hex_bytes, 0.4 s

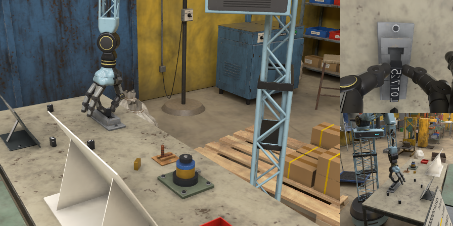R -259 579 1599, -5 100 -5, -84 -7 -54, 16, tips 0 -21 176, 30 95 177, 0 18 177, -30 94 176. Camera 651, 0 35 94, 100 0 0

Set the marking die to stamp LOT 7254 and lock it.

7FD8097DB800800800FDC800800800800800800800800800800800800
